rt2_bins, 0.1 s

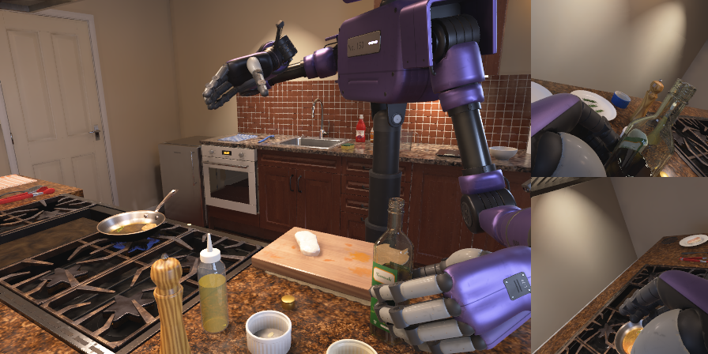R 623 42 468, 26 77 -58, 94 -34 -4, 168, tips 26 -19 216, 37 182 218, 7 183 219, -22 184 213, -49 181 180. L 429 765 108, 46 -76 -47, -86 -51 -1, 55, tips 26 -42 217, 37 -123 219, 7 -124 219, -22 -120 213, -48 -122 191. Camera 794 1336 504, -20 -95 -25, -98 21 -3

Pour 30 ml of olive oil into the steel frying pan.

0 128 128 128 128 128 128 0 128 128 128 128 128 128 128 128 128 128 128 128 128 128 128 127 127 137 128 128 128 193 128 128 128 128 128 128 128 128 128 128 128 128 128 128 128
